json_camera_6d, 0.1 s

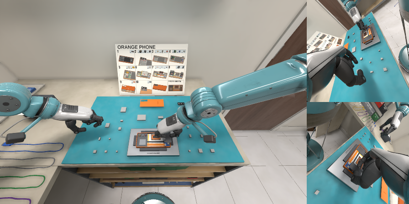R 60 144 442, 10 63 77, -99 7 8, 5, tips 18 32 106, 18 60 108, 6 44 66. L -246 105 415, 0 70 72, -90 31 -30, 14, tips 17 -27 106, 18 -67 108, 6 -43 74. Base. Head 0 46. Camera 466, 0 -70 -72
{"right": {"position": [0.060, 0.144, 0.442], "rotation": [0.003, 0.772, -0.635, -0.995, 0.069, 0.079], "gripper": 0.005, "thumb": [0.018, 0.032, 0.106], "index": [0.018, 0.060, 0.108], "middle": [0.006, 0.044, 0.066]}, "left": {"position": [-0.246, 0.105, 0.415], "rotation": [0.431, 0.648, -0.628, -0.902, 0.308, -0.302], "gripper": 0.014, "thumb": [0.017, -0.027, 0.106], "index": [0.018, -0.067, 0.108], "middle": [0.006, -0.043, 0.074]}, "base": [0.000, 0.000, 0.000], "head": [0.000, 0.800]}

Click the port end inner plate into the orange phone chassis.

{"right": {"position": [0.056, 0.158, 0.447], "rotation": [-0.003, 0.771, -0.637, -0.995, 0.064, 0.082], "gripper": 0.001, "thumb": [0.018, 0.034, 0.105], "index": [0.019, 0.056, 0.107], "middle": [0.006, 0.044, 0.067]}, "left": {"position": [-0.246, 0.105, 0.416], "rotation": [0.431, 0.648, -0.628, -0.902, 0.308, -0.301], "gripper": 0.014, "thumb": [0.017, -0.027, 0.106], "index": [0.018, -0.067, 0.108], "middle": [0.006, -0.043, 0.075]}, "base": [0.000, 0.000, 0.000], "head": [0.000, 0.800]}
